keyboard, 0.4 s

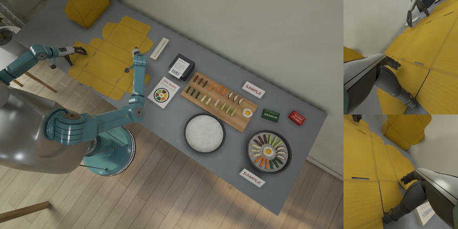R -261 1047 647, -4 99 14, -28 -14 95, 96, tips 15 -13 122, 21 106 124, 4 106 125. L -659 1047 672, 12 99 9, -79 15 -59, 96, tips 15 13 123, 21 -106 124, 4 -106 125. Base. Camera 1066, -4 96 26, 100 5 0

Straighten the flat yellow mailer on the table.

R> a7 r4 w8 thumb 0 1 0 L> d2 r3 s7 thumb 0 -1 0
